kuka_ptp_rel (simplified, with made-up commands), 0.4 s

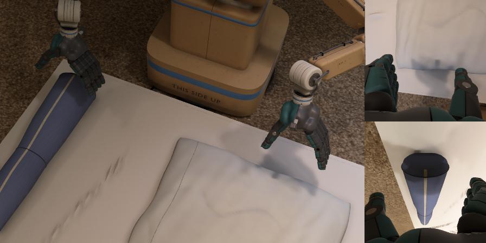R joints 7 57 118 42 -68 -63, 501 -420 245, 32 1 -95, 0 100 1, 156, tips 0 -119 165, 43 116 169, 14 116 169, -14 116 169, -43 116 169. L joints 11 61 129 34 -84 125, 510 430 319, 35 20 -92, 1 -98 -21, 156, tips 0 97 180, 43 -93 183, 14 -93 183, -14 -93 183, -43 -93 183. Torso joints 10. Camera 1447 353 1673, -54 -18 -82, -38 92 5

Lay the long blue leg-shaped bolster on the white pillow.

R: PTP_REL {A1 5.28, A2 -11.75, A3 -11.26, A4 -5.98, A5 0.94, A6 -10.39}
R: SET_thumb({thumb_x 0.0, thumb_y 4.4, thumb_z 2.3})
R: SET_index({index_x 0.0, index_y -3.6, index_z 1.4})
R: SET_middle({middle_x 0.0, middle_y -3.6, middle_z 1.4})
R: SET_ring({ring_x 0.0, ring_y -3.6, ring_z 1.4})
R: SET_little({little_x 0.0, little_y -3.6, little_z 1.4})
L: PTP_REL {A1 -0.06, A2 0.24, A3 0.03, A4 0.14, A5 0.12, A6 0.15}
